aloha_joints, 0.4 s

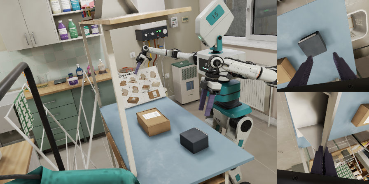R joints 79 85 -59 74 116 -75 -3, 527 -529 255, 62 40 -67, -3 87 49, 3. L joints 116 74 -92 100 97 -97 17, 464 403 243, 26 -5 -97, 18 98 0, 60. Torso joints 387. Base. Camera 1043 1246 773, -26 -90 -36, -93 33 -15
[2.031, 1.286, -1.601, 1.753, 1.698, -1.698, 0.300, 0.47, 1.382, 1.486, -1.026, 1.285, 2.031, -1.305, -0.057, 0.02, 0.387, 0.000, 0.000, 0.000]

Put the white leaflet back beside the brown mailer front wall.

[2.031, 1.287, -1.601, 1.755, 1.698, -1.698, 0.300, 0.47, 1.543, 1.385, -0.916, 1.216, 1.895, -1.514, 0.063, 0.00, 0.387, 0.000, 0.000, 0.000]
